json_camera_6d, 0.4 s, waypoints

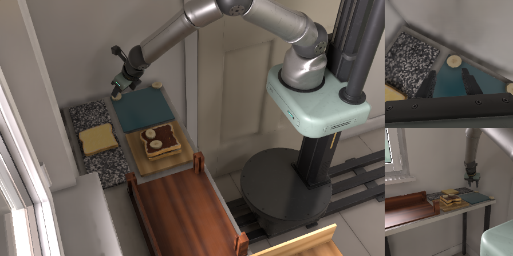R -257 -137 1583, -42 38 82, 58 -59 57, 48. Base. Camera 1118, -1 -70 -72
{"arm": {"position": [-0.257, -0.137, 1.583], "rotation": [-0.701, -0.713, -0.025, 0.576, -0.586, 0.570], "gripper": 0.048}, "base": [0.000, 0.000, 0.000]}

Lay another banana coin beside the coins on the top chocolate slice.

{"arm": {"position": [-0.278, -0.130, 1.632], "rotation": [-0.652, -0.758, 0.025, 0.654, -0.545, 0.525], "gripper": 0.048}, "base": [0.000, 0.000, 0.000]}
